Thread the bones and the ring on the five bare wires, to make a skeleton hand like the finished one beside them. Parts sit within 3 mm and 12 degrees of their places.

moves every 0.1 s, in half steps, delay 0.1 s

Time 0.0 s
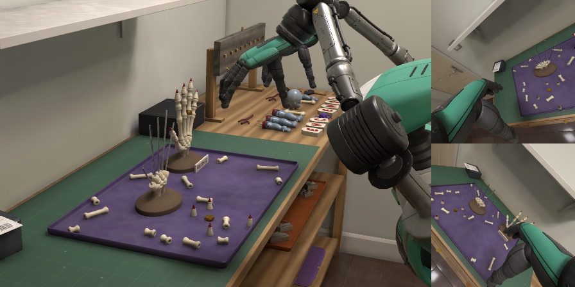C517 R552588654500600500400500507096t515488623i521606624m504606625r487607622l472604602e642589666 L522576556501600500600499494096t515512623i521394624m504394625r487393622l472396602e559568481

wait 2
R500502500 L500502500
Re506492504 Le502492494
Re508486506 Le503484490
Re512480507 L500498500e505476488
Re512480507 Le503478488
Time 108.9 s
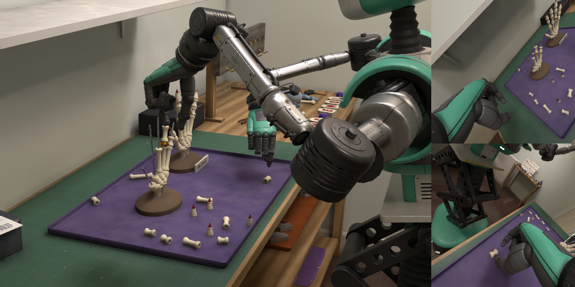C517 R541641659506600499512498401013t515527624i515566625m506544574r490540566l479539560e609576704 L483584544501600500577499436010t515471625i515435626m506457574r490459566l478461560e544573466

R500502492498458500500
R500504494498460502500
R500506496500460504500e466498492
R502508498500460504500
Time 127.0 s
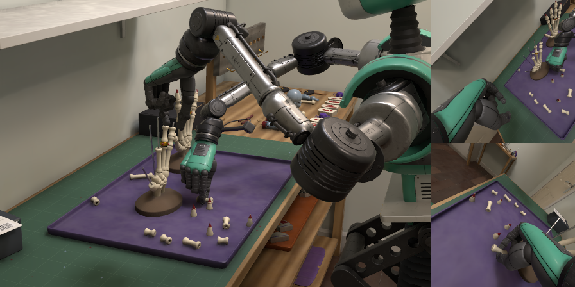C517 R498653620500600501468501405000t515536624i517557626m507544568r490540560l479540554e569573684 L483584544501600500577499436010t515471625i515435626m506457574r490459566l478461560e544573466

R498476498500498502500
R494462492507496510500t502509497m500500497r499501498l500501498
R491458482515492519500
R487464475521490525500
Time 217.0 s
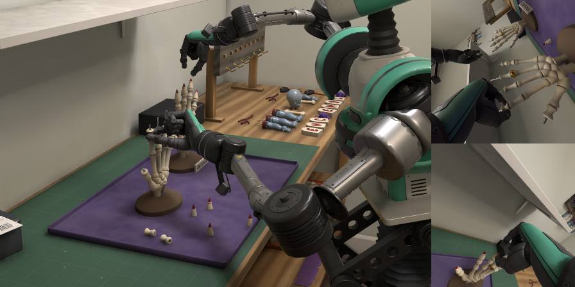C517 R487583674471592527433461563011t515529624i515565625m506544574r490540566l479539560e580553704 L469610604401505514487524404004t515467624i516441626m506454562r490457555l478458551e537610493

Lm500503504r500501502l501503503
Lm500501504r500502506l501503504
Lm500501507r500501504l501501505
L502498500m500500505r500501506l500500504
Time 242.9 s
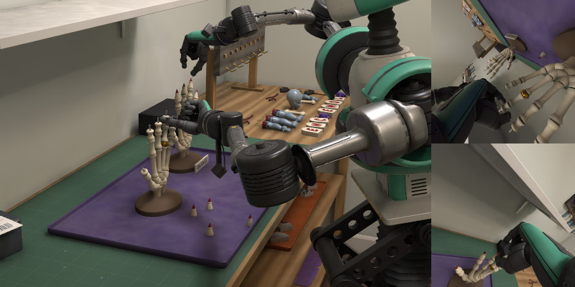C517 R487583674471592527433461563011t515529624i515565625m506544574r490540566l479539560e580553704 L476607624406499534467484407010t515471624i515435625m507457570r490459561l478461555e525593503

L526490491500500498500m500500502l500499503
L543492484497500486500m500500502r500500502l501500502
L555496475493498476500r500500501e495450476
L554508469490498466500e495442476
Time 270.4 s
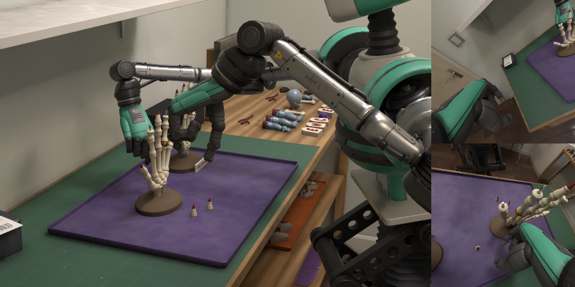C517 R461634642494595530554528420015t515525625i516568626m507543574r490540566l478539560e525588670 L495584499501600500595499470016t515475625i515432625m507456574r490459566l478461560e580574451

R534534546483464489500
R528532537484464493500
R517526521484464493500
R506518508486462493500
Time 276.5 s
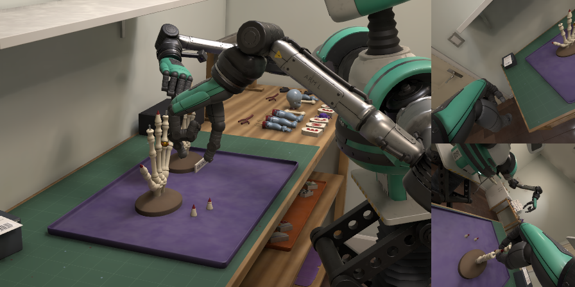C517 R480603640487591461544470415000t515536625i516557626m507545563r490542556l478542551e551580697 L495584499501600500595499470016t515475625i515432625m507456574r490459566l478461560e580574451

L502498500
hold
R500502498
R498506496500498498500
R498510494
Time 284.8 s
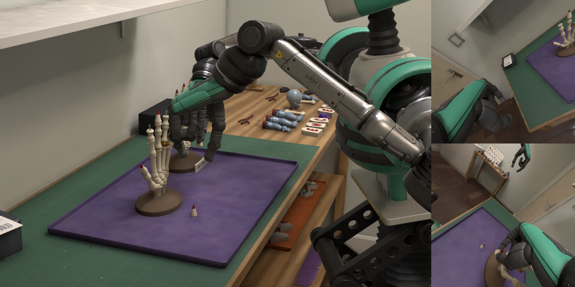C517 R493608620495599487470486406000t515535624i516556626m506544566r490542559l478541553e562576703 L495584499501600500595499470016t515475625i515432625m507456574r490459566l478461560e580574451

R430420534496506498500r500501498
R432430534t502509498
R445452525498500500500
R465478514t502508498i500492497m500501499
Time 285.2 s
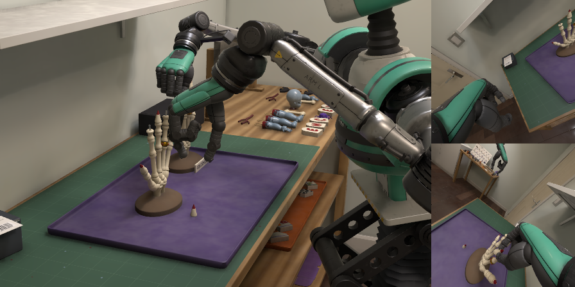C517 R479593626495599485466484407000t514535625i517556626m506544565r490543557l478541552e553574699 L495584499501600500595499470016t515475625i515432625m507456574r490459566l478461560e580574451

R482498507t502507498i500492498m500501500r500500501
Rt502506498i500494498m500500501r500499502l501500501
Rm500499502l501500502
Rm500499502r500499502
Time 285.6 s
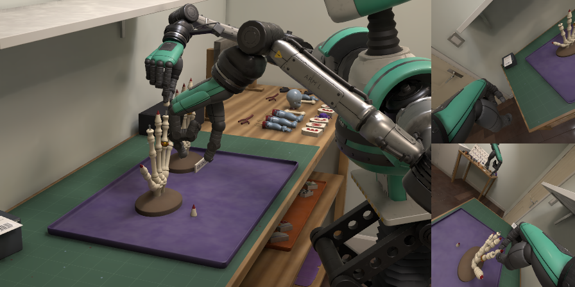C517 R475592628495599484466483407001t515535625i516556626m506545565r490542559l479541553e552574698 L495584499501600500595499470016t515475625i515432625m507456574r490459566l478461560e580574451

hold
hold
R500504500498500500500
R500508498496500498500
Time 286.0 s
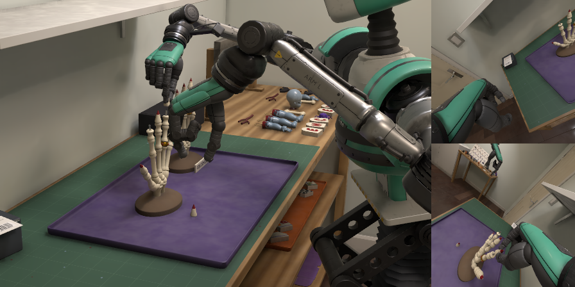C517 R475592628494599484466483407000t515535624i516556626m506544567r490541560l479541554e552574698 L495584499501600500595499470016t515475625i515432625m507456574r490459566l478461560e580574451

R500510498
R500510498
R500510498
R500510498
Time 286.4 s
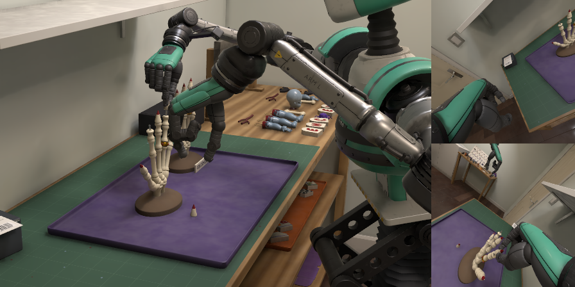C517 R475594627495598482466482408000t515535624i516556626m506544567r490541560l479541554e552575698 L495584499501600500595499470016t515475625i515432625m507456574r490459566l478461560e580574451

R500510498
R500510500
R500510500
R500508500
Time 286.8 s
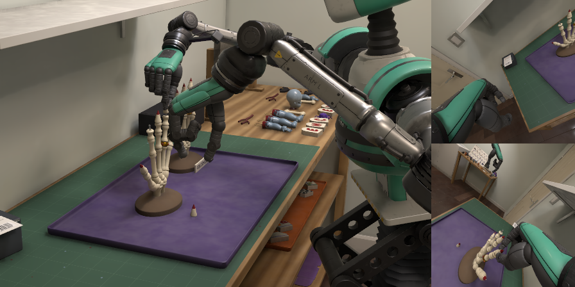C517 R475596627495598482466482408000t515535624i516557626m506544567r490541560l479541554e553576698 L495584499501600500595499470016t515475625i515432625m507456574r490459566l478461560e580574451

hold
R500502500
hold
hold
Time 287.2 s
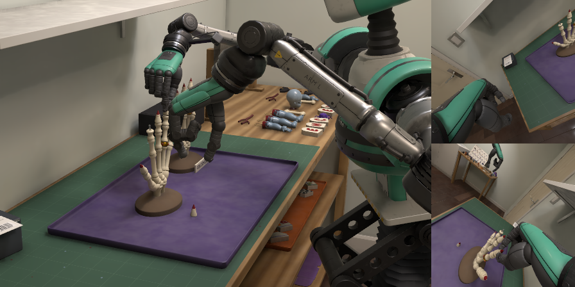C517 R475597627495598482466482408000t515535624i516557626m506544567r490541560l479541554e553576698 L495584499501600500595499470016t515475625i515432625m507456574r490459566l478461560e580574451

Rt501503499i500497499
Rt500499500i500499500
Ri500501500
R500498500t500499500i500502500
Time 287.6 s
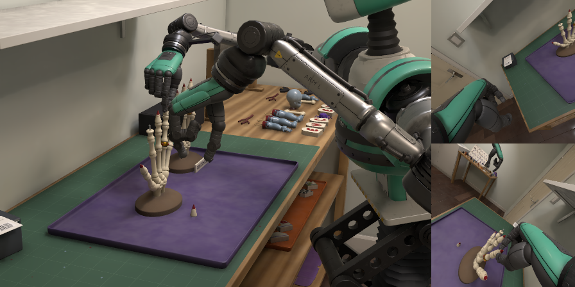C517 R475597627495598482466482408002t515533625i516557626m506544567r490541560l479541554e553576698 L495584499501600500595499470016t515475625i515432625m507456574r490459566l478461560e580574451

Rt500498500i500502500
Rt500497500i499503500
Rt500492500i499509500m500500502r500500502l500500502
Ri499510499m500500505
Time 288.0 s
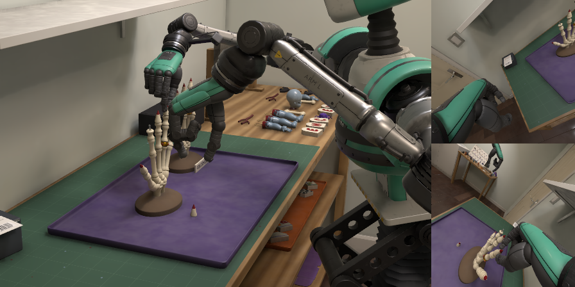C517 R475597627495598482466482408008t515530625i515561626m506544568r490541560l479541555e553576698 L495584499501600500595499470016t515475625i515432625m507456574r490459566l478461560e580574451

Rm500500505r500500503
Ri500503500m500499504l500500502
Rm500500502r500500502
Rm500500502r500500502l500500502
R502494500
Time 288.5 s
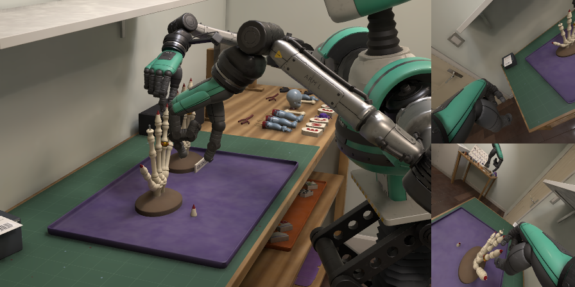C517 R475597627495598482466482408016t515525625i515569626m506543573r490541564l478540557e553576698 L495584499501600500595499470016t515475625i515432625m507456574r490459566l478461560e580574451

R502482502r500499501l500499501
R510478491r500499501
R525482473504500500500
R539504448l501499501
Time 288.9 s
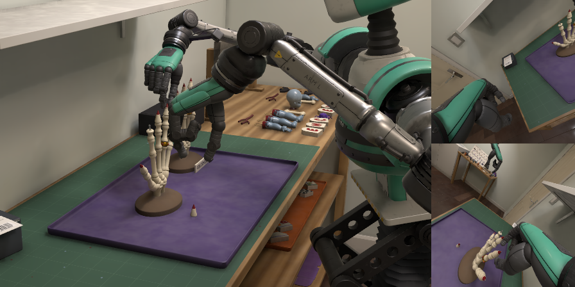C517 R476594626495598483466482408016t515525625i515569626m506544574r490540565l478540559e552575698 L495584499501600500595499470016t515475625i515432625m507456574r490459566l478461560e580574451

R548532429504498500500
R552560425504498500500
R555578431508502502500e506510502
R549588441512504499500e500508500
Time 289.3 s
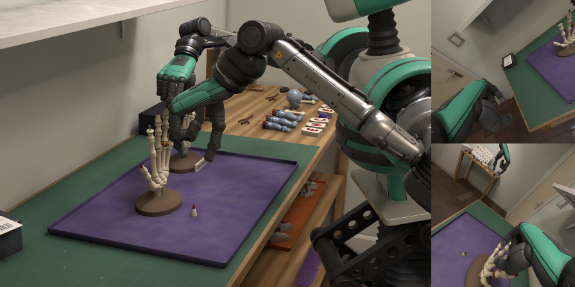C517 R486602612495599487467486407016t515525625i515569626m506544574r490540566l479539560e553577698 L495584499501600500595499470016t515475625i515432625m507456574r490459566l478461560e580574451

R541596448514504497500
R526604455512502495500
R508608464510500493500
R497606478508498494500
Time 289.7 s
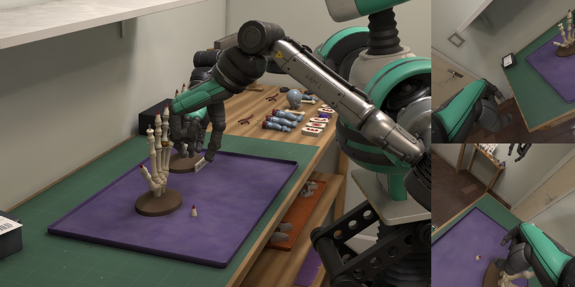C517 R493620603496600495464494407016t515525625i515569626m506544574r490540566l479539560e550580697 L495584499501600500595499470016t515475625i515432625m507456574r490459566l478461560e581574451

R495598490506498496500
R498578498504500500500
R500550500504500500500
R502526500
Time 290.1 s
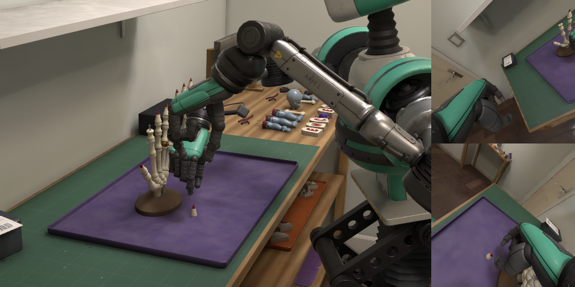C517 R492641601500600500465500406016t515525625i515569626m506544574r490540566l479539560e546587693 L495584499501600500595499470016t515475625i515432625m507456574r490459566l478461560e580574451

R500510500
Re500494502
hold
hold
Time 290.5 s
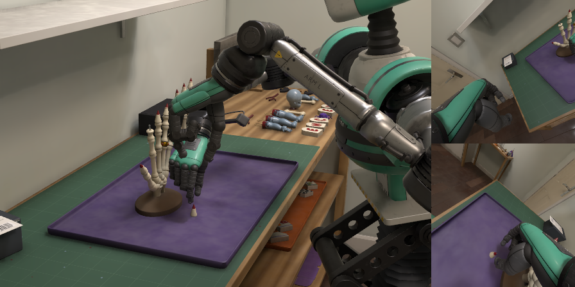C517 R492643601500600501465501406016t515525625i515569626m506544574r490540566l479539560e546587692 L495584499501600500595499470016t515475625i515432625m507456574r490459566l478461560e581573451

hold
R500518500
R500534500
R502540500
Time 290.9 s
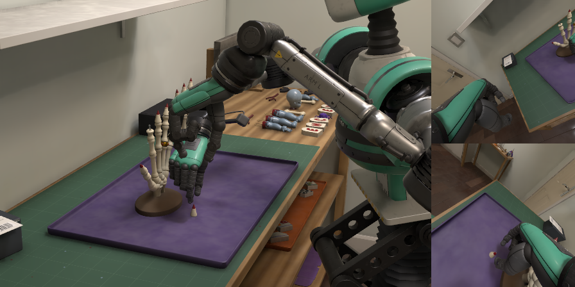C517 R492644601500600501465501406016t515525625i515569626m506544574r490540566l479539560e546587692 L495584499501600500595499470016t515475625i515432625m507456574r490459566l478461560e581573451

R502532500
R502522500
R500512500
hold
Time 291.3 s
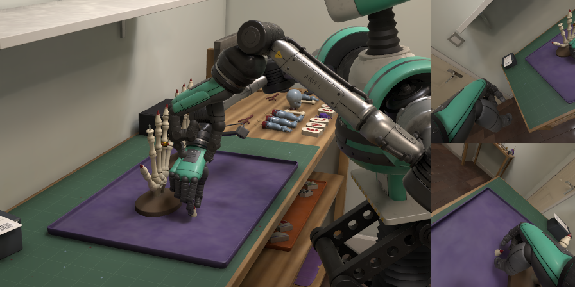C517 R492651601500600501465501406016t515525625i515569626m506544574r490540566l479539560e546590692 L495584499501600500595499470016t515475625i515432625m507456574r490459566l478461560e581574451

hold
hold
Rt500506500i500493500
hold
Rt500506500i500493500
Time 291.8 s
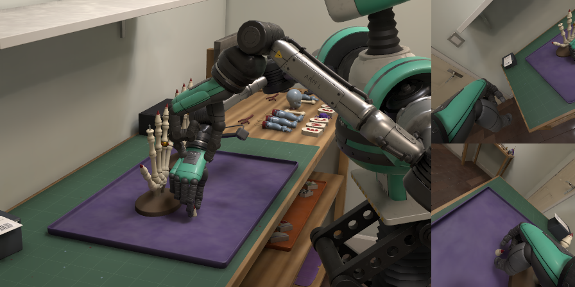C517 R492652601500600501465501406015t515526625i515567626m506544574r490540566l479539560e546590692 L495584499501600500595499470016t515475625i515432625m507456574r490459566l478461560e581574451

Rt501505500i501493500
Rt500505500i501493500
Rt500505500i501493500
Rt500505500i501493499
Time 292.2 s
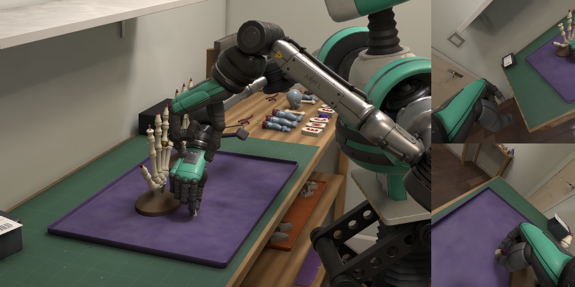C517 R492652601500600501465501406003t515533625i516558626m506544574r490540566l479539560e546590692 L495584499501600500595499470016t515475625i515432625m507456574r490459566l478461560e581574451

Rt501504499i501494498m500500499
Rt501509497i502490496m500500497r500500498l500500498
Rt501510496r500500497
Rt501512496i502489496m500500497l501500497
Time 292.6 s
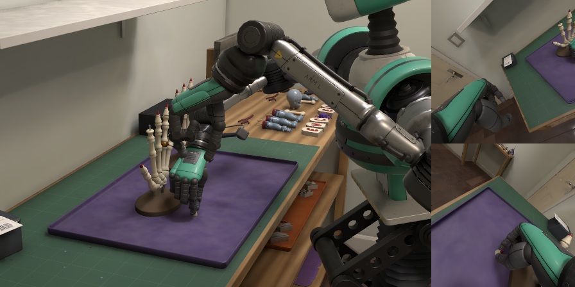C517 R492652601500600501465501406001t515534625i517555626m506544572r490540565l479539559e546590692 L495584499501600500595499470016t515475625i515432625m507456574r490459566l478461560e581574451

Rt501511497i501489497m500500497r500500497
Rm500500497r500500497l501501497
hold
Rm500500497r500500497l500500498
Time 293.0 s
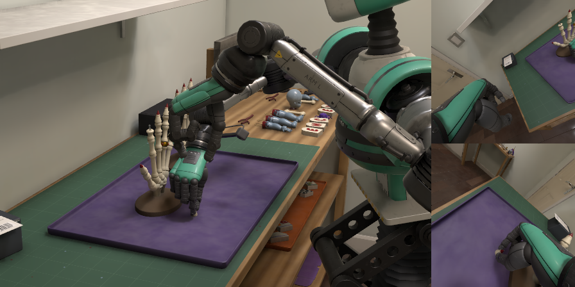C517 R492652601500600501465501406000t515534625i516555626m506544569r491540561l480539555e546590692 L495584499501600500595499470016t515475625i515432625m507456574r490459566l478461560e581574451

R500494500i502489496m500500497l500500498
R500484500m500500497r499501497l500500498
R498464498
R498442496502500500500m500501497l500501499
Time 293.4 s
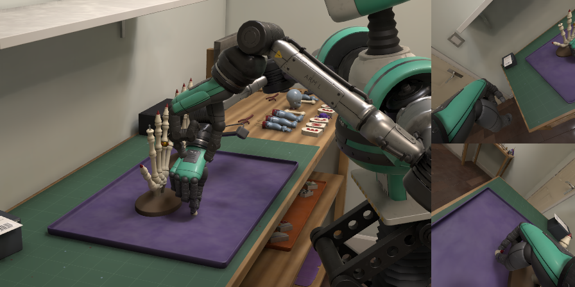C517 R492650601500600501465501406000t515534625i516555626m507544565r490541558l479540553e546589692 L495584499501600500595499470016t515475625i515432625m507456574r490459566l478461560e581574451

R496418492506500498500
R493398488508500496500r500501499l500501499e473464489
R485388487510500495500e465460482
R475386489510500495500e459462472
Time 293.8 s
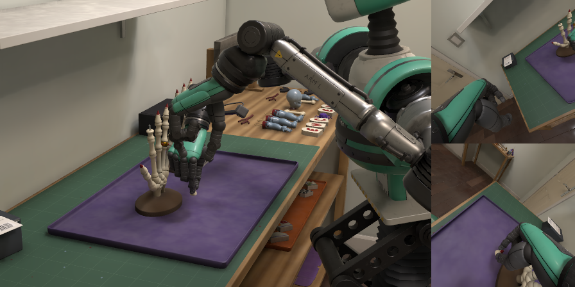C517 R491632599502600505465505406001t515534625i516555626m507545563r490541557l478541552e541583690 L495584499501600500595499470016t515475625i515432625m507456574r490459566l478461560e580574451

R462392494510500495500r500501499l500501499e456462466
R446398501510500495500
R432404508512500495500
R425412512512500495500
